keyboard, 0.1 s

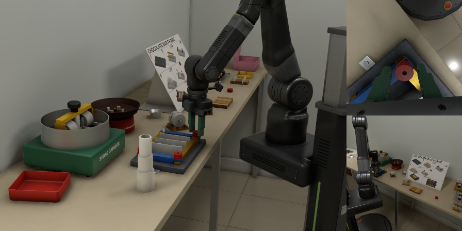R 88 579 1538, 0 100 0, 58 0 -82, 38. Base. Camera 639, 0 32 95, 100 -1 0

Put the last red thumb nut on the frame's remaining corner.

> d2 r14 w1
